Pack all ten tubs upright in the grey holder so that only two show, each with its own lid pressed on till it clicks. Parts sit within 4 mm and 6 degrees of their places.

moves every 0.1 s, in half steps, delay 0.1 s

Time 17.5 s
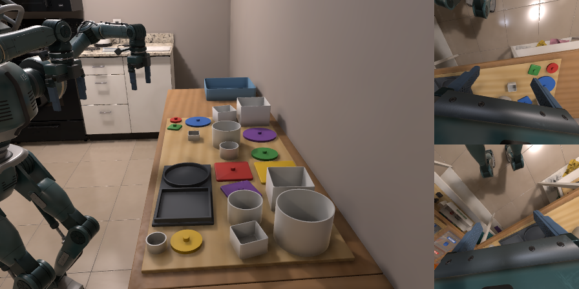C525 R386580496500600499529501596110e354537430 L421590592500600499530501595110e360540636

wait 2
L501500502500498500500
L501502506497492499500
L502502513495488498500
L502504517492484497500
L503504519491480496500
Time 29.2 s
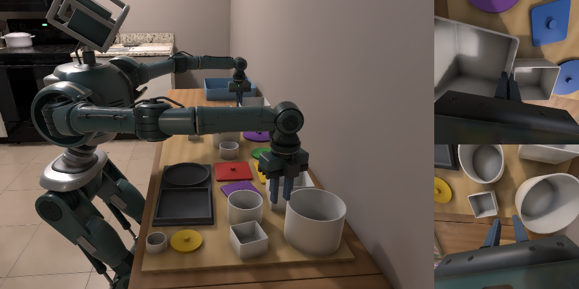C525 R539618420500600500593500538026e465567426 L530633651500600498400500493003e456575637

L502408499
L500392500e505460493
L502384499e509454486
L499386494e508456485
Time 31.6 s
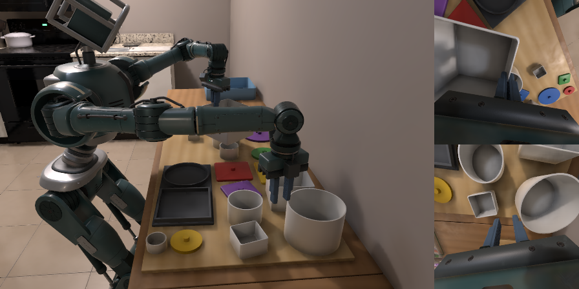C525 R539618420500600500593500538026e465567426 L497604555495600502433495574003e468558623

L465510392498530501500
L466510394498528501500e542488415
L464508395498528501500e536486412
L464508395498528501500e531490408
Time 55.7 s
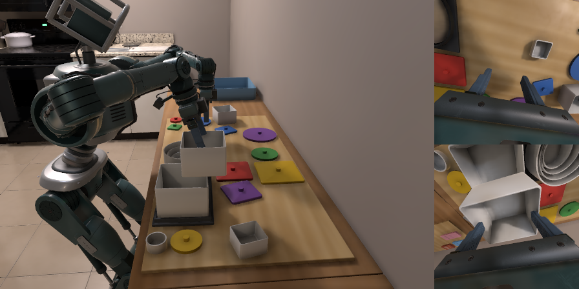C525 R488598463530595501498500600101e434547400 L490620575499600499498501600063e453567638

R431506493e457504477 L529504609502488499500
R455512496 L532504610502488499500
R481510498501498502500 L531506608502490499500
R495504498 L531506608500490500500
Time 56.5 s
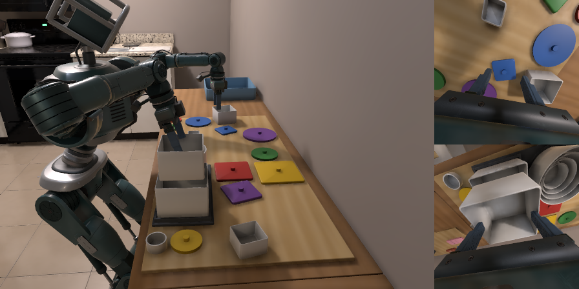C525 R475600462530596501497500600101e424549394 L502622621499600498482502598063e433575648

L530504606502488499500
L530506606502490499500e509494495
L527508596502490499500e517492494
L526512586502490499500e520490492
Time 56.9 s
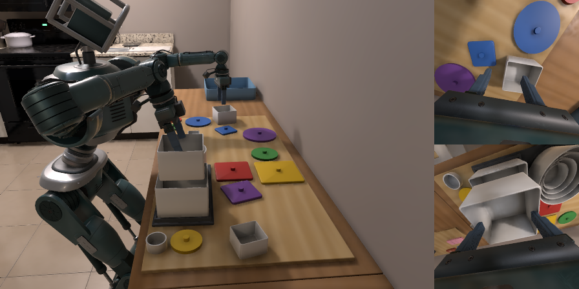C525 R475600462530596501497500600101e425549394 L508623643500600498474502597063e433575648

L518518561
L512522537502498499500
L505516513
L504506503
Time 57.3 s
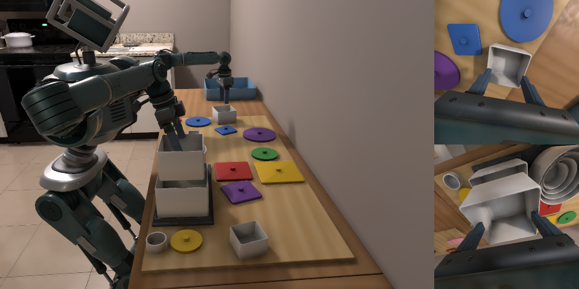C525 R475600462529596501497500600101e425549394 L511627654500600498470502595063e436574647

hold
hold
R498524501 L500526500500498500500
R498550501 L500550500
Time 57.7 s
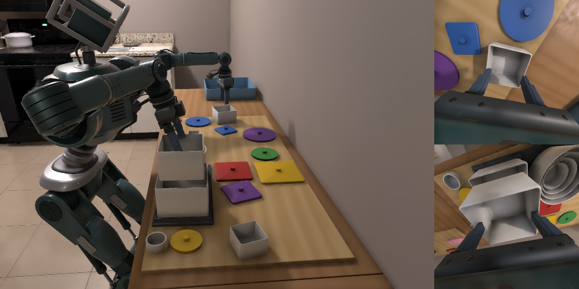C525 R475600462530595501498500600101e425549394 L511628654500600498470502595063e437574647

R500574500 L500558500
R500582500 L502544499
R498586501e518526500 L500530500
R498580501 L500516500500500500516
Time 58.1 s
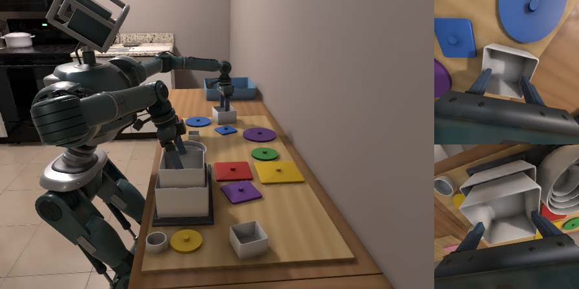C525 R475616462530596501498500600101e427554393 L511638654500600498469502595063e437576647

R500562500 L500508500
R499544498 L500504500
R500528500 L500502500
R500518500
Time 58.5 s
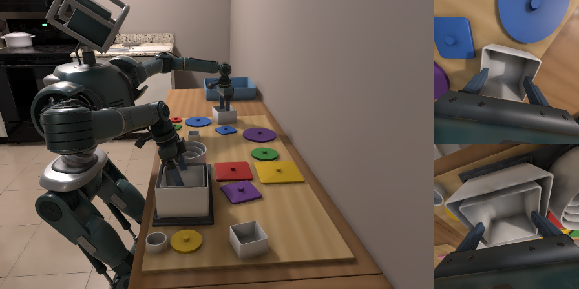C525 R475627462530596501498500600101e430559393 L511640654500600499469501595076e437576647

R500512500
R500506500
hold
R500500500500502500490
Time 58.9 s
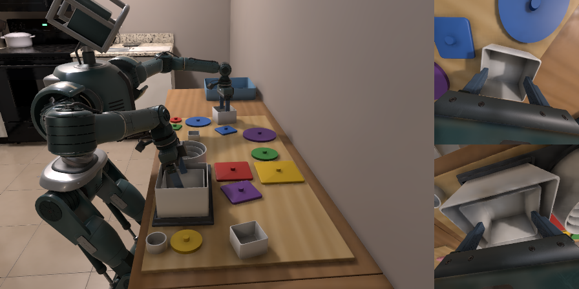C525 R475630462530596501497500600101e431560393 L511640654500600499469501595076e438576647

hold
R500500500500500500493
hold
hold
hold
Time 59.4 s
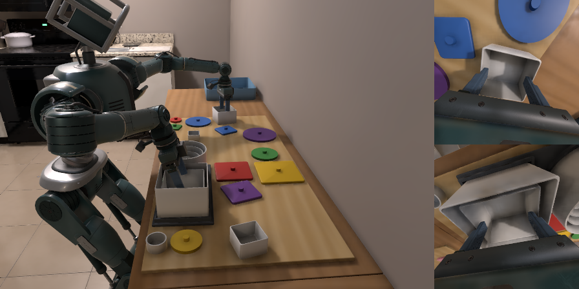C525 R475630462530596501498499600089e431561393 L511640654500600499469501595076e438576647

R498472501 L497476490
R502444499500502500500 L495452473499502498500
R513432486501510502500 L490446440499504498500
R527444473502520504460e485476501 L481458411500504500500
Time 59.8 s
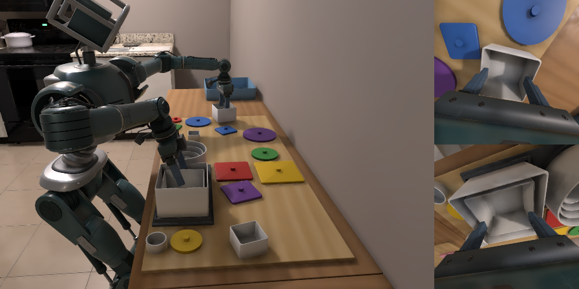C525 R475625462530596501498499600089e430559393 L511635652500600499470501595076e436576648

R539468462504530507460 L479468394
R542492456504536507460 L479472389500504500500
R544506455505538509464 L479476389498504501500
R546508454505536506500 L479476389498504501500
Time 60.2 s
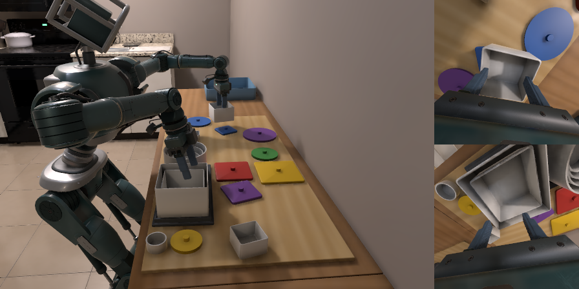C525 R483617453525597497521497598062e428556393 L506627629500600499473501596076e434575648

R546506454505536506500 L479476389498504501500e521482489
R544506455504536507500 L476474388498506501500e530482489
R544506455504536507500 L477474390500506500500e536480484
R544506455505536506500 L477478390
